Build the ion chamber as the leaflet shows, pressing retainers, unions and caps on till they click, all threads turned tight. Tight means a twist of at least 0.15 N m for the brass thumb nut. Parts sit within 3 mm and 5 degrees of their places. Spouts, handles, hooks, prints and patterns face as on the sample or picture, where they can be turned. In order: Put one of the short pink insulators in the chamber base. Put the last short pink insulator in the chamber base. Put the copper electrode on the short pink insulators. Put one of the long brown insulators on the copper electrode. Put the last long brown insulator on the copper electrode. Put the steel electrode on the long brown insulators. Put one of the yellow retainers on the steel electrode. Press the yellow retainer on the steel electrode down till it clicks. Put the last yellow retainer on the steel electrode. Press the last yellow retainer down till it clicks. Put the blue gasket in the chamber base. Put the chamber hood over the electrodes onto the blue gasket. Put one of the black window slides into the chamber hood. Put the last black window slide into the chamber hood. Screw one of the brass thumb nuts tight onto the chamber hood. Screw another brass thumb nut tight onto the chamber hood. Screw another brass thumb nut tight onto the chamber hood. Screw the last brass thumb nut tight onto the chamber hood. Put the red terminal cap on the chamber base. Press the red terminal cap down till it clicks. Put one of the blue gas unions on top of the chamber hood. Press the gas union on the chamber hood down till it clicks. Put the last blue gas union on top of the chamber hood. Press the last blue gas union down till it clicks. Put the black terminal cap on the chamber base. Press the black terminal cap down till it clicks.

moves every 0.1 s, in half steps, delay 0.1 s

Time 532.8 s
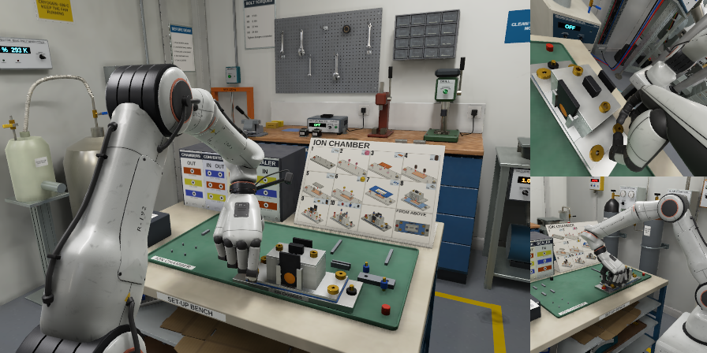C515 R487613445502600507492507401006t522545654i527583656m509562590r486559580l469559573e457507384

R499500498500518500500t506516494m500501499r499502499
hold
R497500497
hold
Rt505512496i501489494
Rt501504499i500496498
R498498496t500499500i500501500
Rt500499500
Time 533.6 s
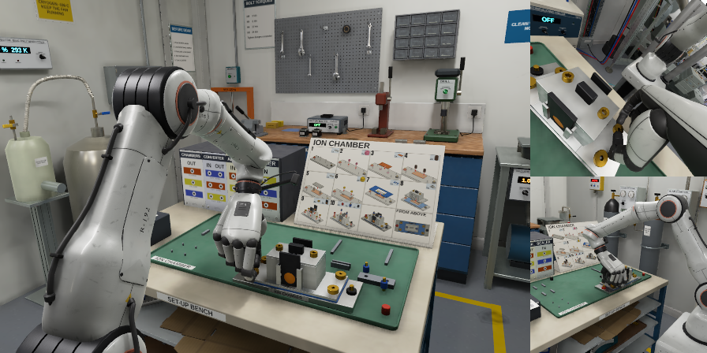C515 R487613445503600506478507403008t522545654i527583657m509564589r485561579l469560572e458507384

Rt500498500i500503500
Rt500498500i500503500
hold
R500496500
R500486500t500499499i500501500
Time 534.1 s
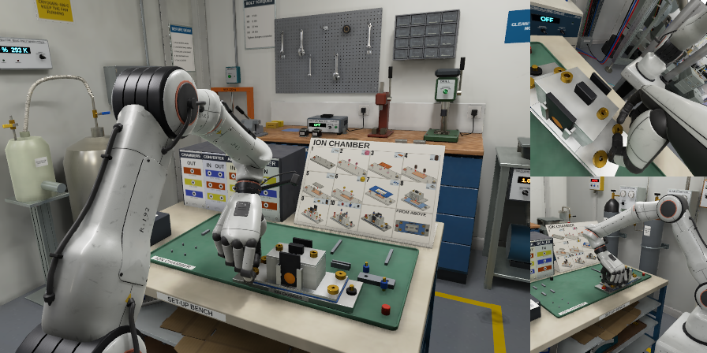C515 R486613445503600506478507403013t522541654i527586657m509564589r485561579l469560572e458507384

R501470497i499503500m500499503r501499502l500499502
R503450497503498501500t502501500m500499508r501500505l499499502
R508434494501492502500t502503501i499502500m500499508r501498505l500497507
R526428485499476503500i499501500m500500509r500497509l500498504
R543432478500460504500m499499508l502498507
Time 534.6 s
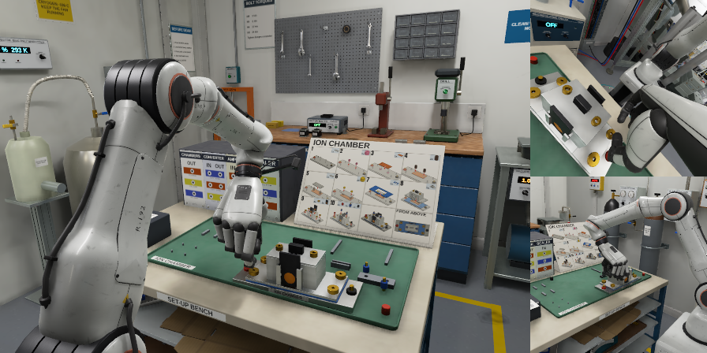C515 R488601445501600507483507402012t523543654i526589657m509563597r487560585l468557577e457505381

R554448473498450505500m499499507r499501505l502499506
R559466471497444503500r499500503l502499506
R563480470495442504500t501500500m500500502r500500503l500500503
R559488469495444504500r500499502l500500501
R559494471494444502500
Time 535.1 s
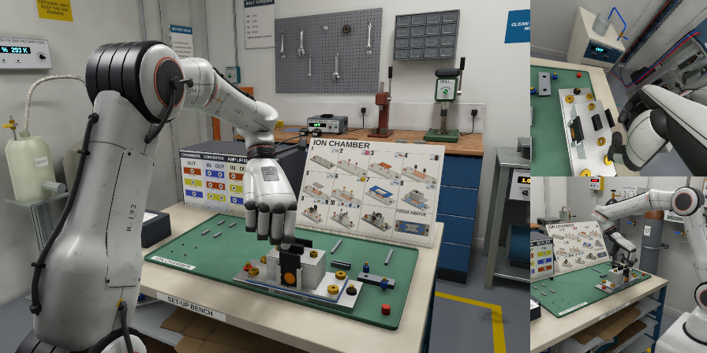C515 R502590437493600504530506405011t524544654i525590657m509562605r486558593l470555584e456500372

R559496471496442502500r500499501
R559500471496442502500
R559502471494444500500
R561502470494442500500
R559500471496442500500
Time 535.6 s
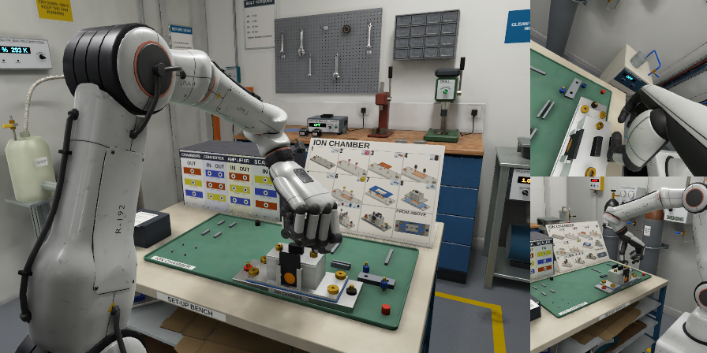C515 R518590430489599495575504434011t524544654i525590657m509562605r486557594l470555584e455496363

R558500472496444500500
R559502471495442498500
R558502472495444498500
R558502472494442496500
R558504474496442495500
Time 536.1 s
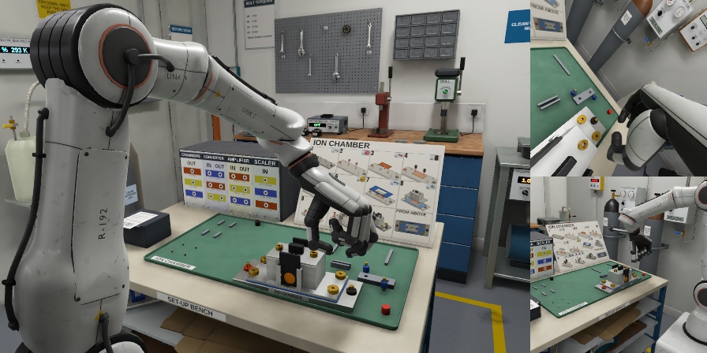C515 R535590422494599484598503481011t524544654i525590657m509562605r486557594l470555584e453493352

R558508472496444495500
R559514471496444495500
R558522472496444495500
R556536473498444494500
R554546473500446494500
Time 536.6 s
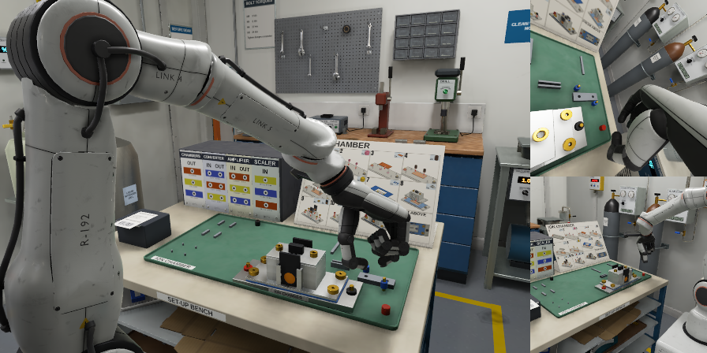C515 R551594415506597478594501533011t524544654i525590657m509562605r486557594l470555584e451492345

R540556481500460494500
R523558488500476496500
R508548494501490497500
R503532497
R499518498
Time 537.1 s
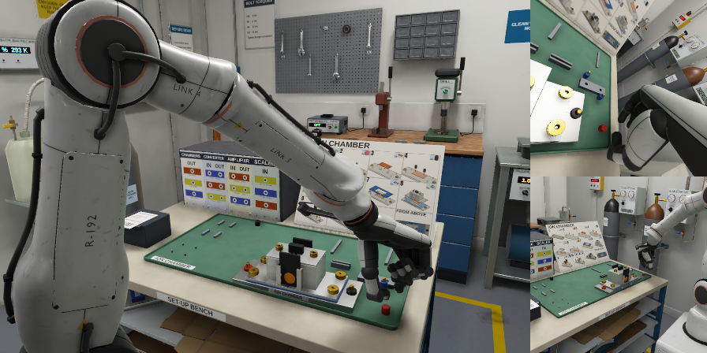C515 R559608411514597479582500557011t524544654i525590657m509562605r486557594l470555584e456493346

R499510498
hold
hold
hold
R495506504499498498500
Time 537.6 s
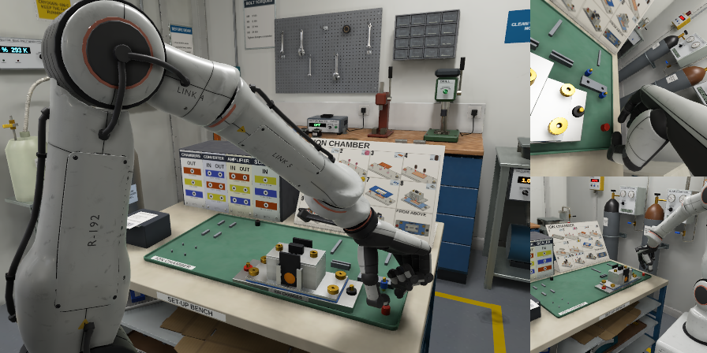C515 R559610411515597480583499556011t524544654i525590657m509562605r486557594l470555584e457493347

R491514510
R490526513
R491532510
R493530505499500498500
R496522502
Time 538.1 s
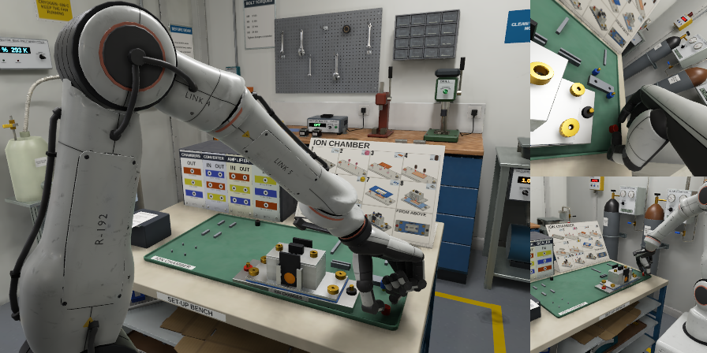C515 R558616414516597479582499557011t524544654i525590657m509562605r486557594l470555584e459494349

R497514499
R499506498
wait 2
Rt500502500i500497500
Rt500505500i500495500
Ri500495500
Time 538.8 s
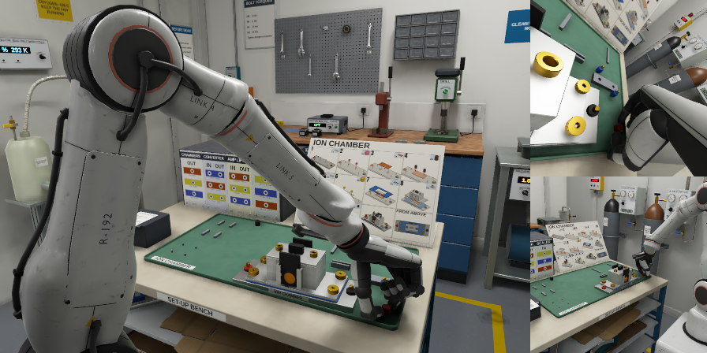C515 R558618414517596479582498557011t525544654i525590657m509562605r486557594l470555584e460494351

Ri501495500
Rt500502500i501495500
Rt500502500i501495500
Rt500499500i500499499
Rt500501499i500497498m500500498r500501497l501500498
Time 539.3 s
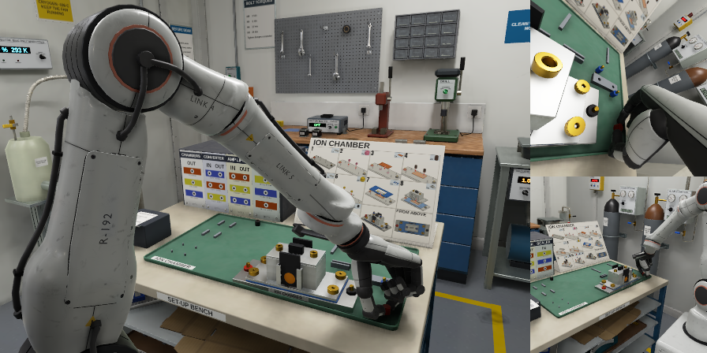C515 R558618414517596479582498557003t525549655i526584657m509562605r486557594l470555584e460494351

Rt500503498i500496497m500500495r500500496l501501496
R500500500t500502499i500498499r500500496
Ri500498500m500500495r500500496l501501496
Rm500500496r500500496l500501497
Rr500501497
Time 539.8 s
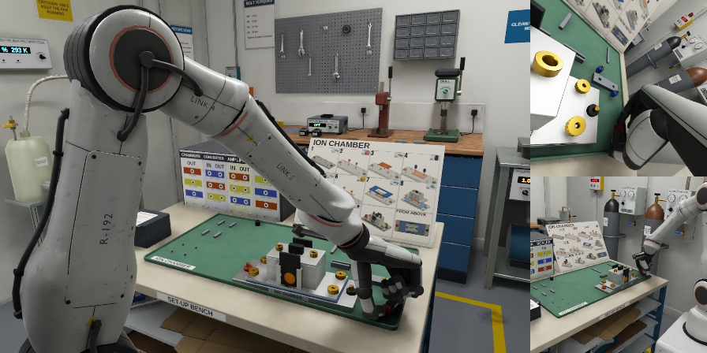C515 R558619414516596479582498557003t524548654i526583656m509562600r486557589l470556580e461494351

R499498498m500500498
R499488498
R499476498
R498454501
R494438502500498500500
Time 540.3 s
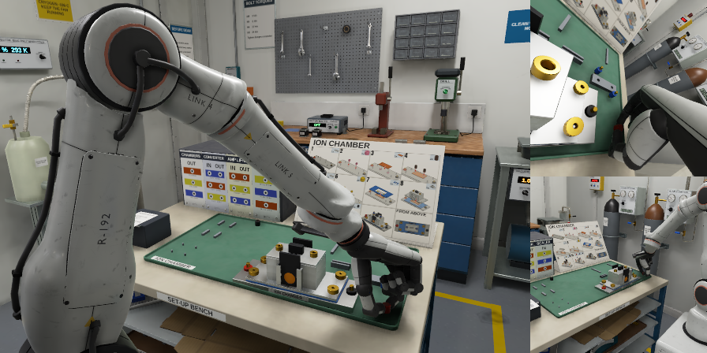C515 R558616414517596479582498557003t524548654i525583657m509562596r486558586l470557578e459494350

R482424509501496502500
R465420519501492502500
R446426531500488500500
R429444538498486501500t501503499m500500499r499501498l500500499
R421462544499486503500i501497499m500501498r499501497l500500498
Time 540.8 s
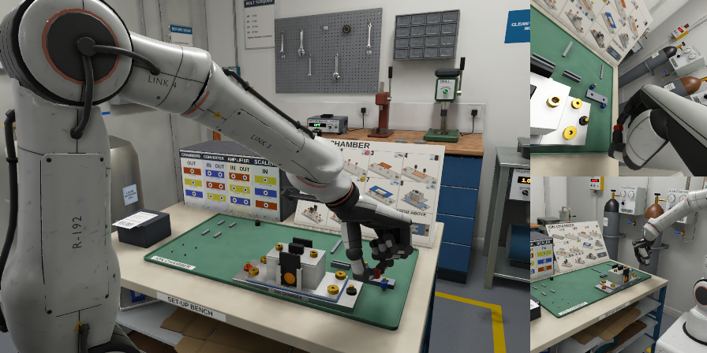C515 R551597418518596481579498562003t524548654i525583657m509562596r486558586l470557578e449491341

R418472547499484503500t501504498i501497498m500501497r500501497l500501497
R416482548499482503500i501496498m500501496r500501497l501501497
R414488549501482502500m500501496r500501497l501501497
R410488550502482504500t500504499r500501497l500501498
R410488550502482504500m500500498r500502498l500501498
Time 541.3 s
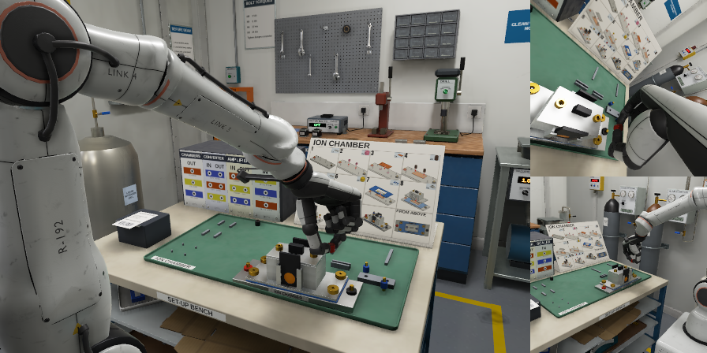C515 R529590430521596483568498573003t525549654i526583656m509563591r486559582l469558574e442491334

R414490549502482504500
R414492549501482502500
R412494549499482503500
R414498549500482504500
R414508549502482504500
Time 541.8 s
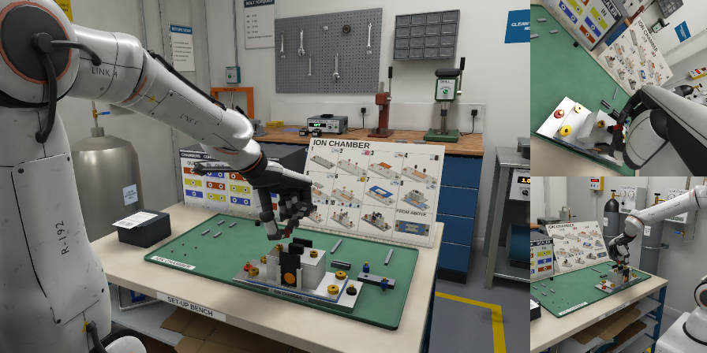C515 R505587444524596486555498583003t524549654i526583656m509563590r486561580l469559572e441491332

R419524544502484504500
R431550537501486502500
R448568530501490502500
R470572517502494504500
R487564505
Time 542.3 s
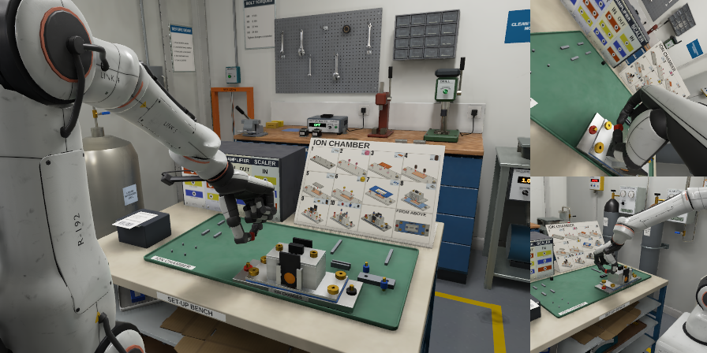C515 R486596455525596489544499590003t524549654i526583656m509563590r486561580l469559572e443491338

R497548499503498501500
R499532498
R502516499
R502508499t501503499i500497499l500500501
Rt501502500i500498500m500500503r499499502l501499502
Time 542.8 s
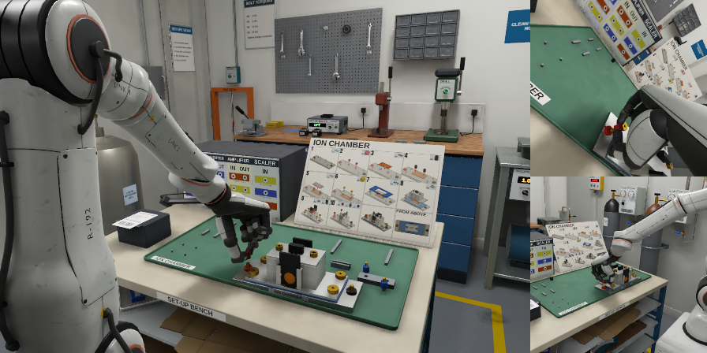C515 R484608457524597490542499591003t524549654i526583656m509563590r486561580l469559572e444491344

Rm500499504r500499503l501498503
Ri500498499m500499505r500498504l501498503
Rl501499503
hold
R501502497
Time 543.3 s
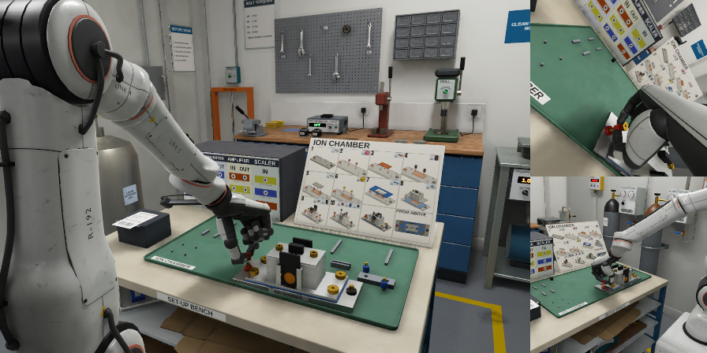C515 R484608457524597490542499591003t525549655i525583657m509562595r486559584l469557576e444491344

R501506497500502500500t500502499i501497498m500500502r500500501
R501506497
R499506498
R499506498
R499506498
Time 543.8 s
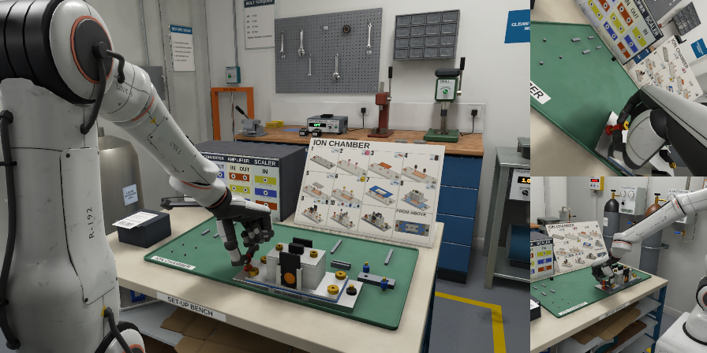C515 R484610456524597490543499590003t525549654i526583656m509562597r486559586l470557577e444492345

R501506497
R501508497
R502508499
R502508499
R501506497
